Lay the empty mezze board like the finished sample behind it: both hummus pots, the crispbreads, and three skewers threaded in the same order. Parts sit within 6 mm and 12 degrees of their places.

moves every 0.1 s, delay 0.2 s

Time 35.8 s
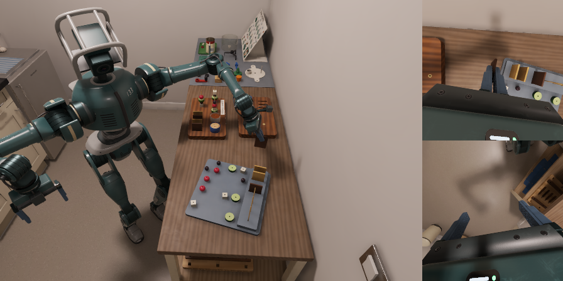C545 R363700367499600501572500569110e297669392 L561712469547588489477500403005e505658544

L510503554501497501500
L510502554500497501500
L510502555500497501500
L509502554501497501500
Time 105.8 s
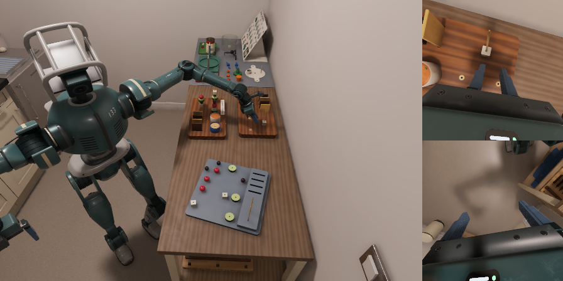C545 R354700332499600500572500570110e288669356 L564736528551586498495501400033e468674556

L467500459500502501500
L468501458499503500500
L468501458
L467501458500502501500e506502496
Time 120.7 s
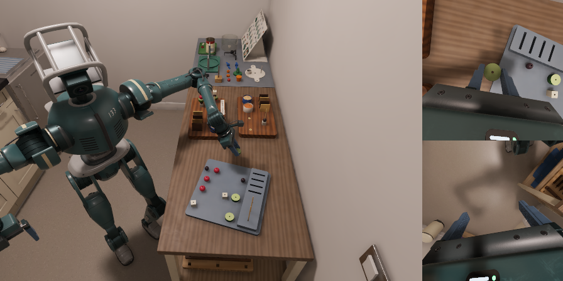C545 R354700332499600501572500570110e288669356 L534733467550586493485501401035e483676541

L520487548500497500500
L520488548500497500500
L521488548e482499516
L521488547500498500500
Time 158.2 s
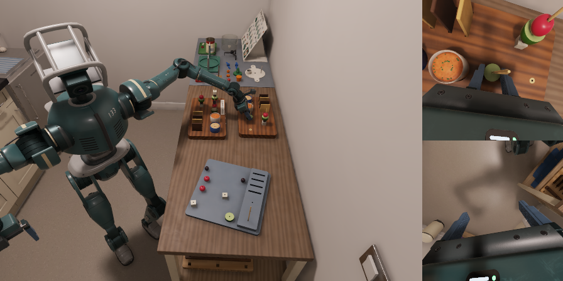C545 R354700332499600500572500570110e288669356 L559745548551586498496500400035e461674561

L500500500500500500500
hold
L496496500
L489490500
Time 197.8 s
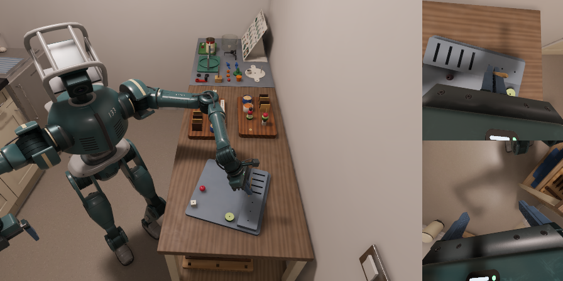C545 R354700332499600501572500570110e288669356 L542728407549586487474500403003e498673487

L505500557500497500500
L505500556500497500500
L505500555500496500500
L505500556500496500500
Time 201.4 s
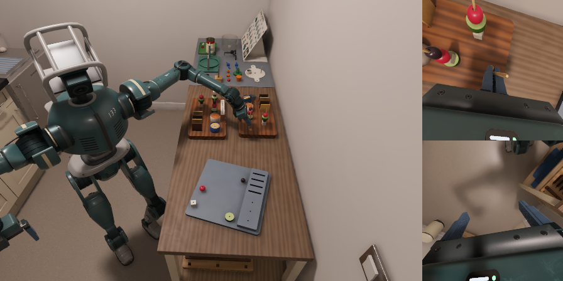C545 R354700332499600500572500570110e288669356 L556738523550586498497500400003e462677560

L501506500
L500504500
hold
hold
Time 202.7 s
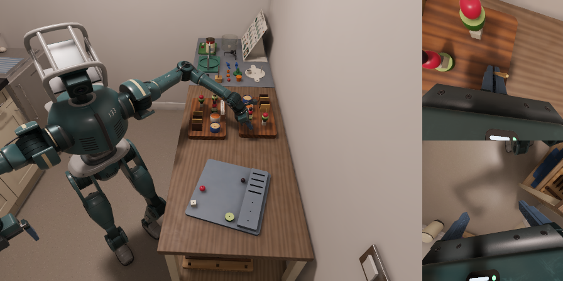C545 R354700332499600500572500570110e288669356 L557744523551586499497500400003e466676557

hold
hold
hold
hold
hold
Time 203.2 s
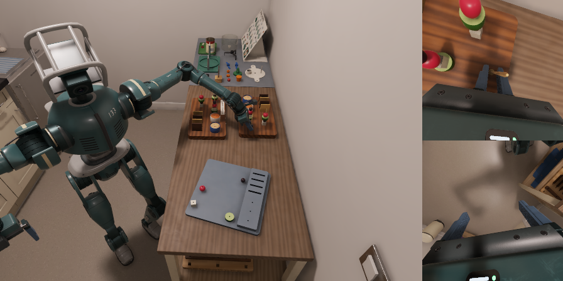C545 R354700332499600500572500570110e288670356 L557745523551586499497500400019e466676557

L495496500e495504503
L487490500
L476486497
L466485491500501500500
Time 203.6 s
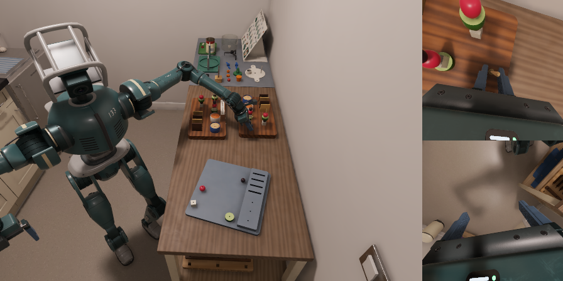C545 R354700332499600500572500570110e288670356 L557744523551586499497500400022e465677558

L460487482
L459491472e484501508
L462495464500501501520e494503503
L466497458500502501500e504503498
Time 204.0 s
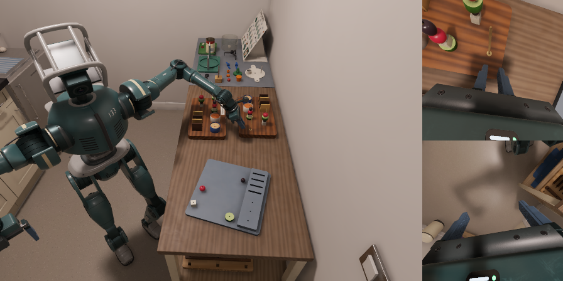C545 R354700332499600500572500570110e288670356 L543738519551586498496500400022e456677564

L470498454500502500500
L473499451500502500500
L476501450500502501500
L477501450500502501500
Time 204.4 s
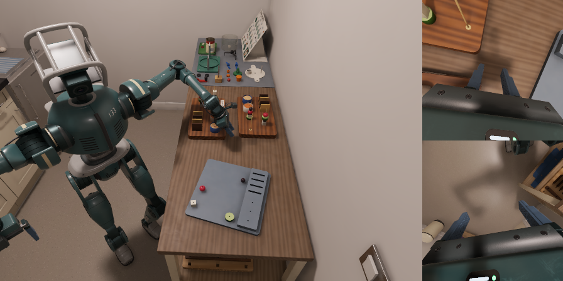C545 R354700332499600500572500570110e288669356 L528736501551586497494500400042e457678563

L477500450500502500500
L478500450500502500500
L478500450500502500500
L478501450499502501500
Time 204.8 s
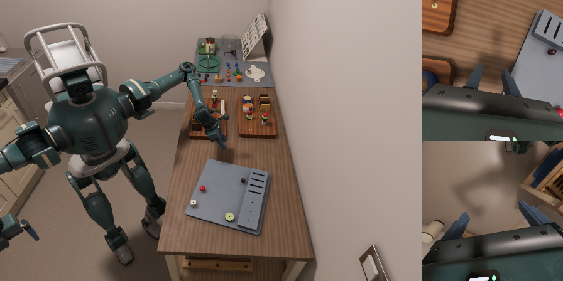C545 R354700332499600500572500570110e288669356 L518736479551586496491501400042e471676553

L477500450499502501500
Re501500500 L477500450500502500500e532496445
L478501450500502500500e527494440
L478500450500502500500
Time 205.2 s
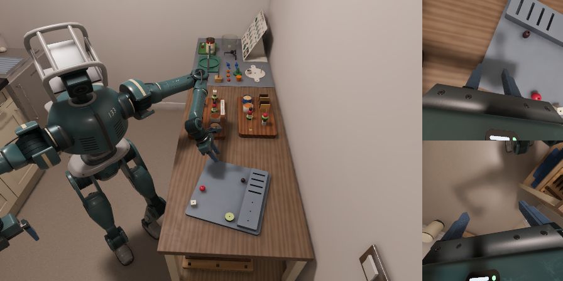C545 R354700332499600500572500570110e288669356 L509736460550586494488500401042e487675534

L477501451500502500500
L478503451500503500500
L482507459
L488512474
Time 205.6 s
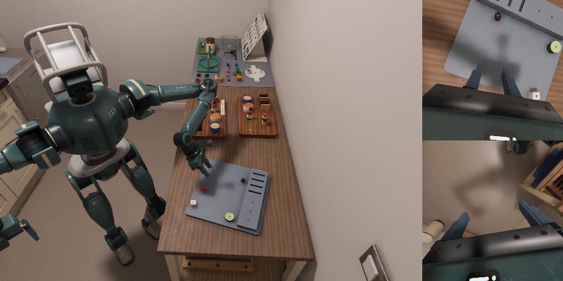C545 R354700332499600500572500570110e288669356 L498737435550586493485501401042e497674508

L494511488
L498506496
hold
hold
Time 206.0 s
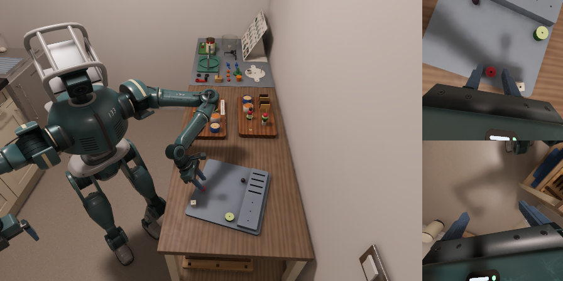C545 R354700332499600500572500570110e288669356 L492741423550586492484501401042e498677492

hold
hold
L501500501
hold
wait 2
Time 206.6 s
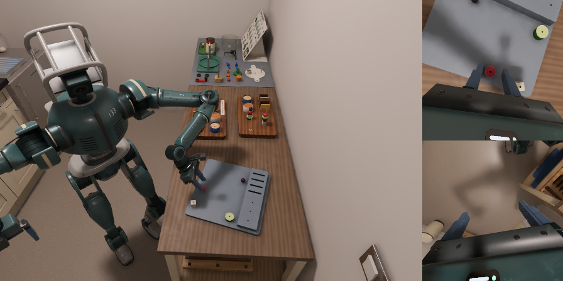C545 R354700332499600500572500570110e288669356 L492741423550586492483500401042e498677492

L500505501
L500511501500500500497e500502499
L500515501e500503498
L500515500
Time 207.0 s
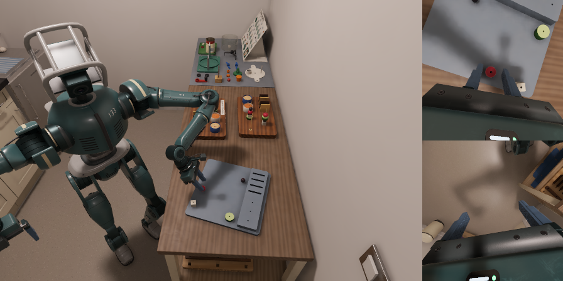C545 R354700332499600500572500570110e288669356 L492743423550586492483500401042e498677493

L500513500500500500497
L500511500
hold
L500502500
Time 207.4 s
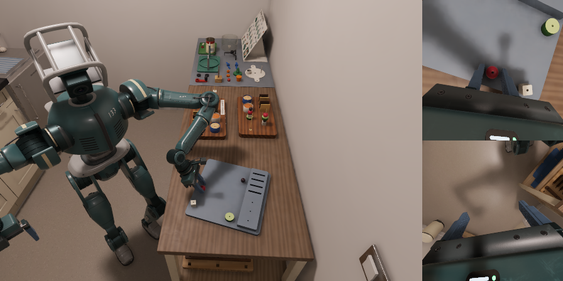C545 R354700332499600501572500570110e288669356 L492749423550586492483500401036e498679492

hold
L500500500500500500497
hold
L500500500500500500497
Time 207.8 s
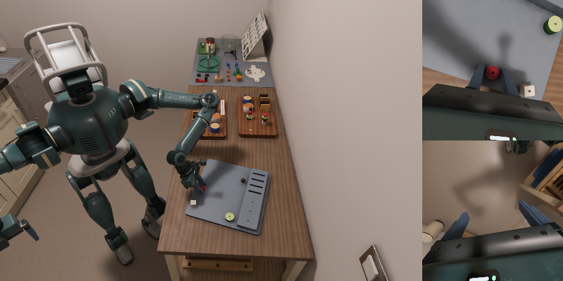C545 R354700332499600500572500570110e288669356 L492750423550586492483500401036e498680491

hold
L500500500500500500497
hold
L500500500500500500497
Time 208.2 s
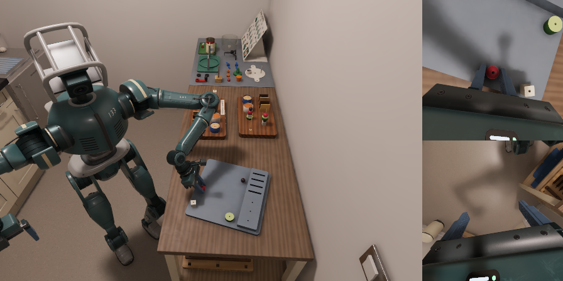C545 R354700332499600500572500570110e288669356 L492750423550586492483500401027e498680491

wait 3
L500490500
L501479502
L506473511
L511472522
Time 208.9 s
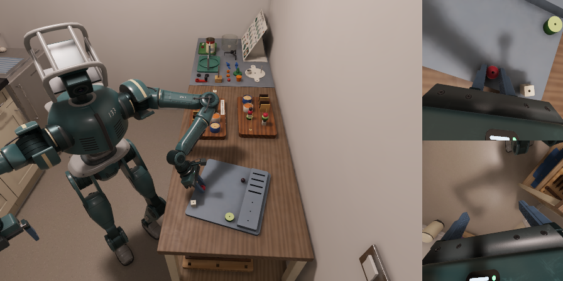C545 R354700332499600500572500570110e288669356 L492748423550586492483500401027e498680492

L517474532500499500500
L521478540500498500500
L523482544500498500500
L523486545500498500500
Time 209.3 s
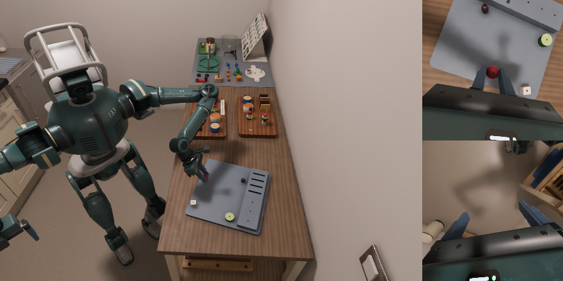C545 R354700332499600501572500570110e288669356 L497737432550586492484500401027e498675504

L524489546500498500500
L524491546501498500500
L524491546501498500500
L524490546500498500500
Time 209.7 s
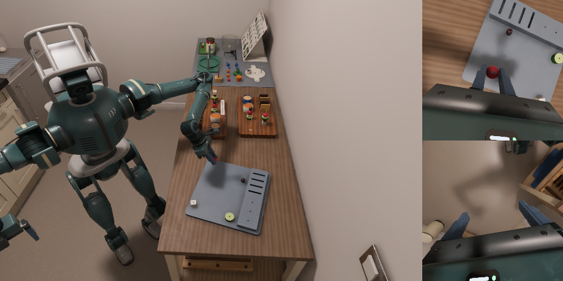C545 R354700332499600501572500570110e288669356 L507730452550586493487500401027e490674529

L525490547500498500500
L525491546500498500500e466507533
L524491546e467510528
L524490546500498500500e470509523
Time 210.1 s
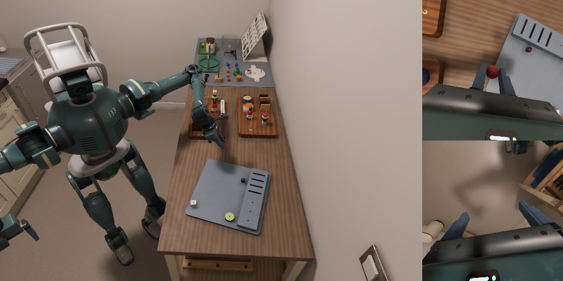C545 R354700332499600501572500570110e288669356 L516726469550587494489500401027e476675549

L524490546e474508517
L524491546501498499500
L525491546501498499500
L524491546500498500500
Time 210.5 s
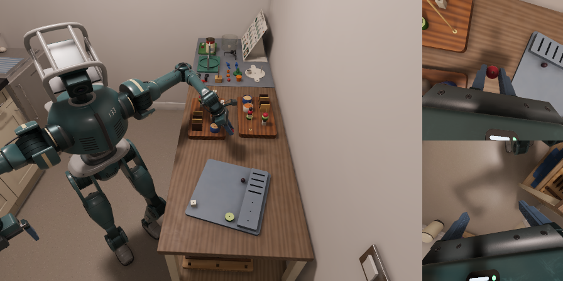C545 R354700332499600500572500570110e288669356 L528721492550587496492500400027e463679559

L525490546500498500500
L525491543e495504502
L523494533501499500500
L521497522
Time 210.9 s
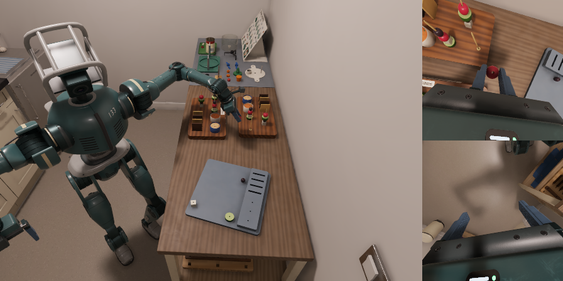C545 R354700332499600501572500570110e288669356 L539717513550587497495500400027e456680563

L517500510500499499500
L512501503
L506501500
hold
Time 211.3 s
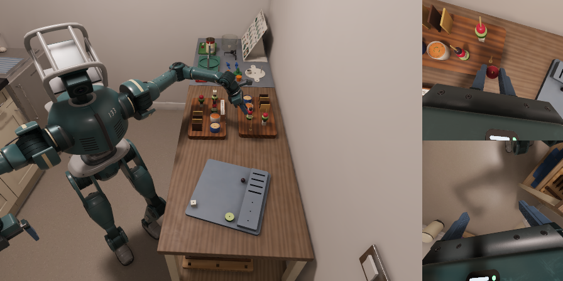C545 R354700332499600500572500570110e288670356 L547716523550587498496500400027e457681563

hold
hold
hold
L506500501
L513500502
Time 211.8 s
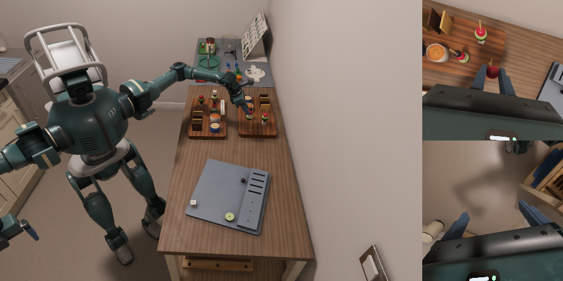C545 R354700332499600500572500570110e288670356 L550716523551586498496500400027e458680562

L517501503
L516501503
L511502502
L505504500
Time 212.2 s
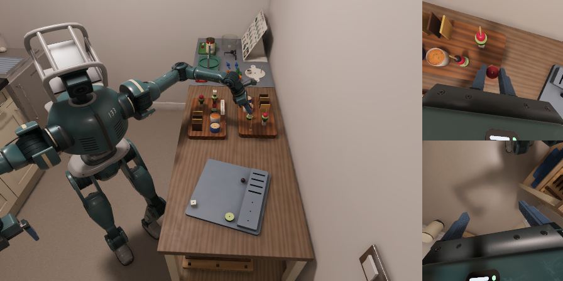C545 R354700332499600500572500570110e288670356 L554716524550586498496500400027e461679560

L501505500
L500505500
hold
L500501500
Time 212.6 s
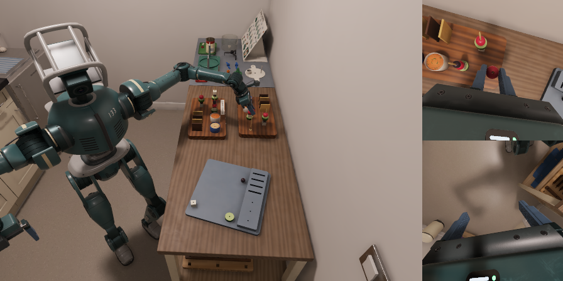C545 R354700332499600500572500570110e288670356 L557718525550586498496500400027e463679559

hold
hold
L500509500
L500518499
L500526499e501503499
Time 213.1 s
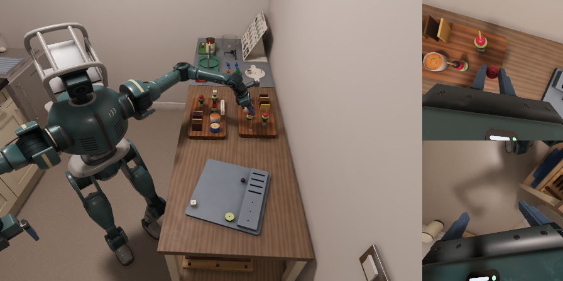C545 R354700332499600500572500570110e288670356 L557719525551586498496500400027e463679559

L501531498
L501533498
L500533498
L500531498
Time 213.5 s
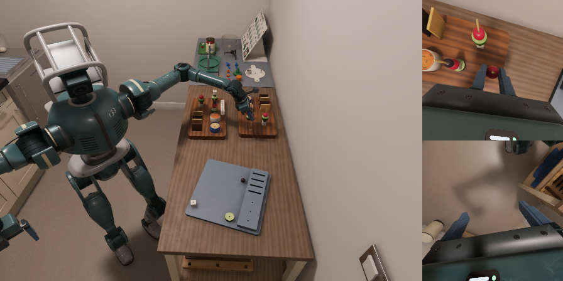C545 R354700332499600500572500570110e288669356 L557729524551586498496500400027e463679559

L500527499
L500519499
L500512499
hold
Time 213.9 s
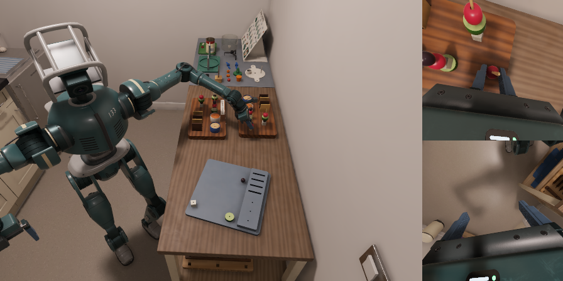C545 R354700332499600500572500570110e288669356 L558743523551586498496500400027e465678558

hold
hold
hold
L500500500500500501512
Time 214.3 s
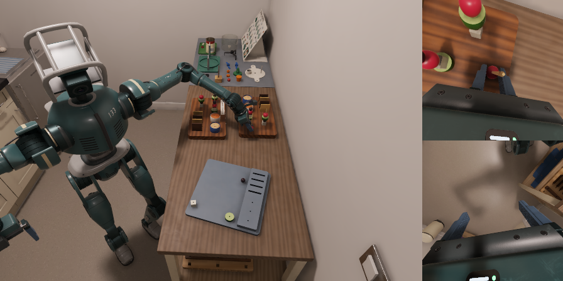C545 R354700332499600500572500570110e288669356 L558746523551586498496500400027e466678558

hold
L500500500500500500500
hold
L496497501
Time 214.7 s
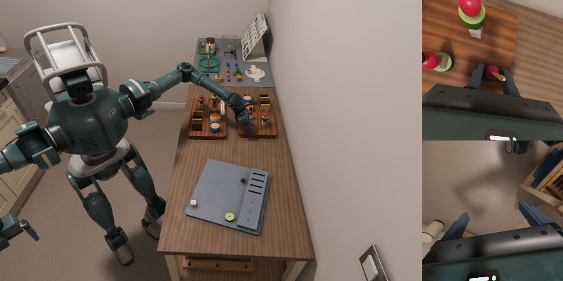C545 R354700332499600500572500570110e288669356 L558746523550587498496500400039e466678557

L489490501e489505507
L482485498
L479482494
L478482484
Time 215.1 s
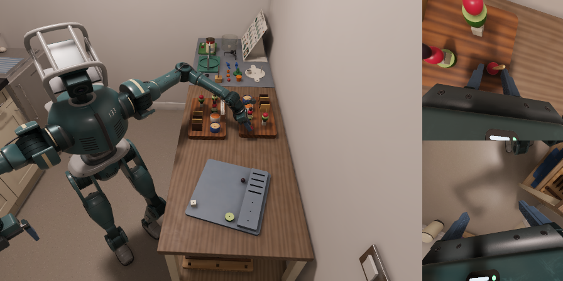C545 R354700332499600500572500570110e288669356 L554743523550586498496500400039e463679559

L479484470500501500500
L479485459500502500514
L480486455e512499493
L480486454500501500500e516499490
